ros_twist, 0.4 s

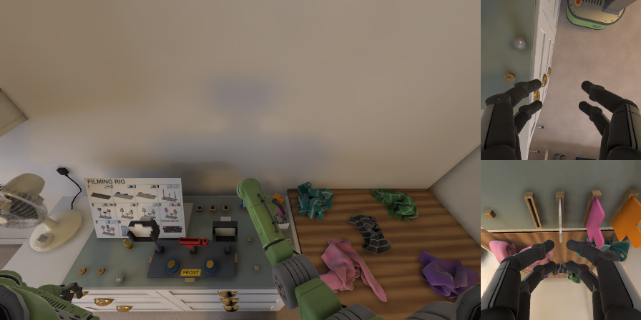R 520 -177 135, 0 -59 -81, 100 0 0, 17, tips 19 -17 146, 18 16 146, -18 16 147, -18 -16 146. L 196 550 138, 0 0 -100, -99 -16 0, 59, tips 18 38 146, 18 -37 147, -18 -37 147, -18 37 147. Base. Camera 114 2 886, 72 0 -70, 0 -100 0

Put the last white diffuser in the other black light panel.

right_twist: {linear: {x: -0.002, y: -0.048, z: -0.075}, angular: {x: 0.00, y: 0.00, z: 0.00}}
right_gripper: {position: 0.015}
right_thumb: {thumb_x: 0.000, thumb_y: 0.002, thumb_z: 0.000}
right_index: {index_x: 0.000, index_y: -0.003, index_z: 0.000}
right_middle: {middle_x: 0.000, middle_y: 0.000, middle_z: 0.000}
right_ring: {ring_x: 0.000, ring_y: 0.003, ring_z: 0.000}
left_twist: {linear: {x: 0.000, y: 0.000, z: 0.000}, angular: {x: 0.00, y: 0.00, z: 0.00}}
left_gripper: {position: 0.058}
left_thumb: {thumb_x: 0.000, thumb_y: 0.000, thumb_z: 0.000}
left_index: {index_x: 0.000, index_y: 0.000, index_z: 0.000}
left_middle: {middle_x: 0.000, middle_y: 0.000, middle_z: 0.000}
left_ring: {ring_x: 0.000, ring_y: 0.000, ring_z: 0.000}
cmd_vel: {linear: {x: 0.000, y: 0.000}, angular: {z: 0.000}}
